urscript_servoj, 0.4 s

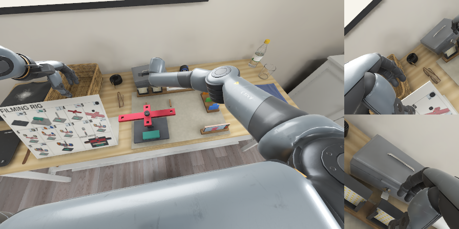R joints 73 16 -94 48 51 -44 73, 745 -14 112, -1 1 -100, 100 -2 -1, 47, tips 17 15 124, 26 79 125, 6 79 124, -13 40 66. L joints 84 108 -83 118 -95 50 -144, 509 300 359, 0 0 -100, -100 0 0, 49, tips 17 -14 123, 27 -80 125, 6 -80 125, -13 -40 67. Torso joints 724. Base. Head -10 58. Camera 118 -11 704, 52 -9 -85, -17 -98 0
servoj([1.2656, 0.2828, -1.6355, 0.8398, 0.8955, -0.7598, 1.2681]) # right
rq_move(129) # right
set_thumb([0.017, 0.015, 0.124]) # right
set_index([0.026, 0.079, 0.125]) # right
set_middle([0.006, 0.079, 0.124]) # right
set_ring([-0.013, 0.040, 0.066]) # right
servoj([1.4593, 1.8797, -1.4497, 2.0643, -1.6588, 0.8812, -2.5214]) # left
rq_move(124) # left
set_thumb([0.017, -0.014, 0.123]) # left
set_index([0.027, -0.080, 0.125]) # left
set_middle([0.006, -0.080, 0.125]) # left
set_ring([-0.013, -0.040, 0.067]) # left
set_torso([0.724])
set_base([0.000, 0.000, 0.0000])
set_head([-0.1745, 1.0169])

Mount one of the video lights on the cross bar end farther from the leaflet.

servoj([1.2238, 0.2087, -1.6517, 0.7198, 0.8798, -0.7042, 1.2598]) # right
rq_move(170) # right
set_thumb([0.017, 0.022, 0.124]) # right
set_index([0.025, 0.069, 0.125]) # right
set_middle([0.006, 0.070, 0.124]) # right
rq_move(123) # left
set_index([0.026, -0.080, 0.125]) # left
set_base([0.000, 0.000, 0.0002])
set_head([-0.1755, 1.0145])
